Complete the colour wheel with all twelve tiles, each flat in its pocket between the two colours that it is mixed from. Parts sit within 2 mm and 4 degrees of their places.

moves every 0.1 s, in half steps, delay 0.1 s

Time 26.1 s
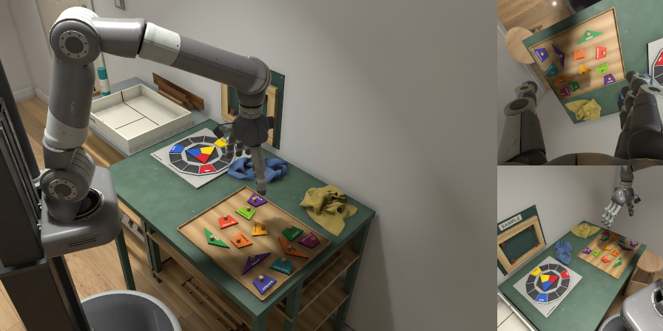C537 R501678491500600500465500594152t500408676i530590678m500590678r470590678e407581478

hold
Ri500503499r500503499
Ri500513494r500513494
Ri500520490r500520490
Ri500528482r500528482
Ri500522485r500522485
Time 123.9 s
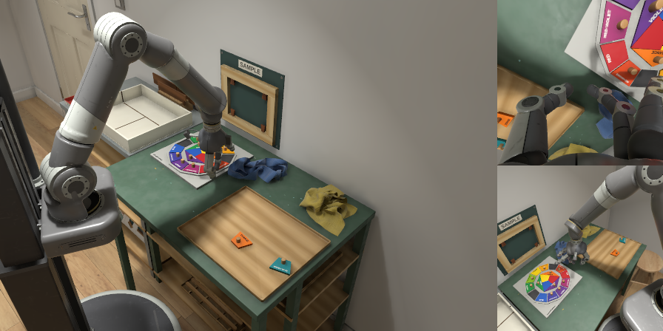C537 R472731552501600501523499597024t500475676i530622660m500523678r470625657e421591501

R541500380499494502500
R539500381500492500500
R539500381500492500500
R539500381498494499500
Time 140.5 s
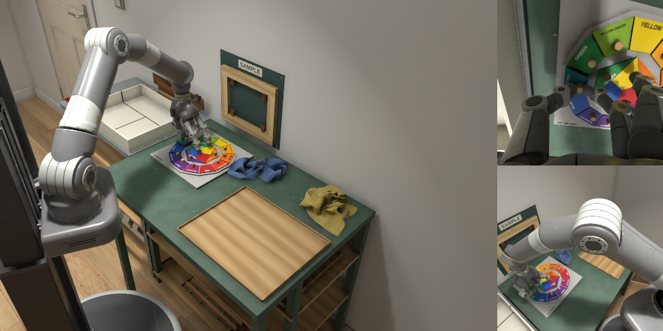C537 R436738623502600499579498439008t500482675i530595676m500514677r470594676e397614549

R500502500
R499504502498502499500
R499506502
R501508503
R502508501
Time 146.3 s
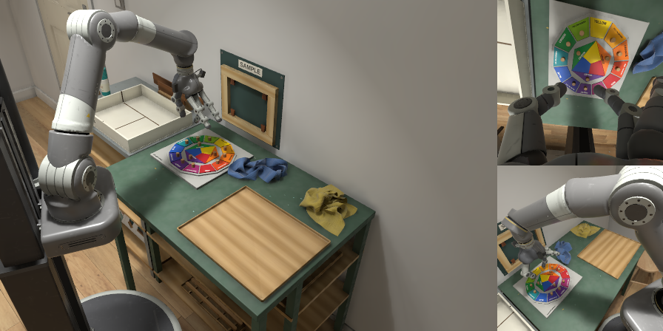C537 R443703607502600499579498439049t500463676i530624657m500535678r470624657e395596530

R502498496
hold
hold
hold
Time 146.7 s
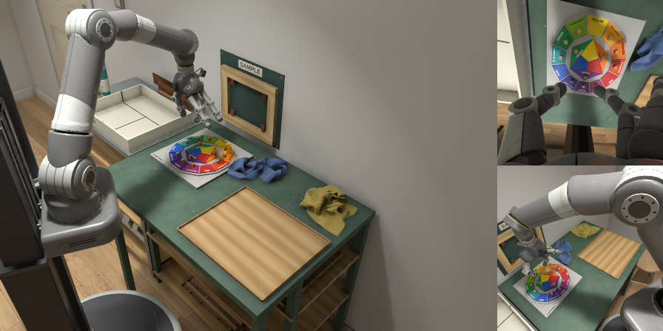C537 R444703607502600499579498439049t500463676i530624657m500535678r470624657e395596529

hold
hold
hold
hold
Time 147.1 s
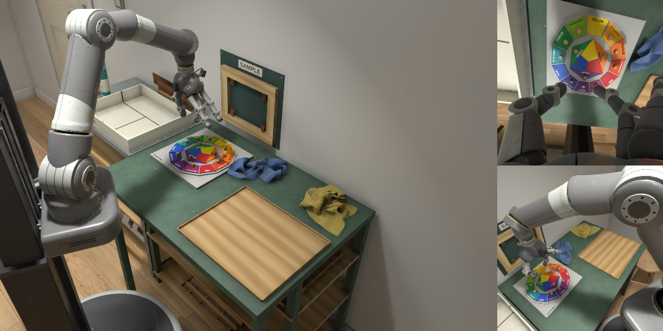C537 R444703607502600499579498439049t500463676i530624657m500535678r470624657e395596530

hold
hold
hold
hold
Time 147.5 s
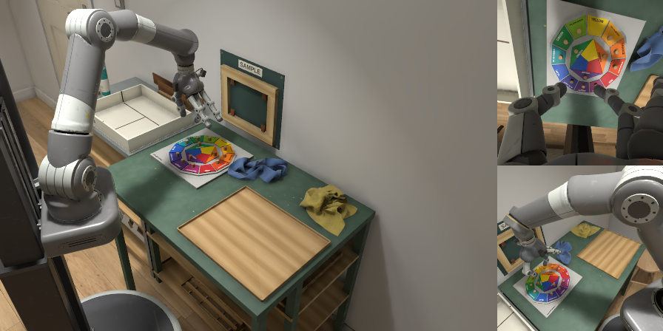C537 R444703607502600499579498439049t500463676i530624657m500535678r470624657e395596530

done
